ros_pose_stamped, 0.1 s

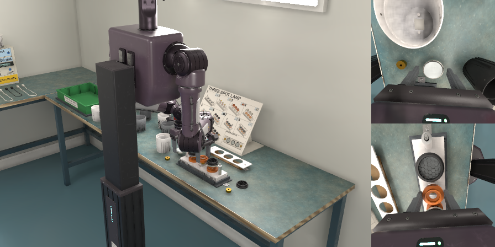R 342 -12 79, 0 0 -100, -100 0 0, 53. L 375 200 41, 0 0 -100, 100 1 0, 71. Base. Camera -851 -1293 1018, 59 70 -40, 76 -64 0
right_pose: {position: {x: 0.3415, y: -0.0122, z: 0.0795}, orientation: {x: 0.709, y: -0.705, z: -0.001, w: 0.000}}
right_gripper: {position: 0.0531}
left_pose: {position: {x: 0.3747, y: 0.1998, z: 0.0407}, orientation: {x: -0.704, y: -0.711, z: 0.001, w: 0.001}}
left_gripper: {position: 0.0707}
base: {forward: 0.0000, left: 0.0000, turn_left: 0.000}

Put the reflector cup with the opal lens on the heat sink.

right_pose: {position: {x: 0.3427, y: -0.0128, z: 0.0619}, orientation: {x: 0.709, y: -0.705, z: -0.001, w: -0.001}}
right_gripper: {position: 0.0442}
left_pose: {position: {x: 0.3751, y: 0.1998, z: 0.0308}, orientation: {x: -0.704, y: -0.710, z: 0.001, w: 0.001}}
left_gripper: {position: 0.0467}
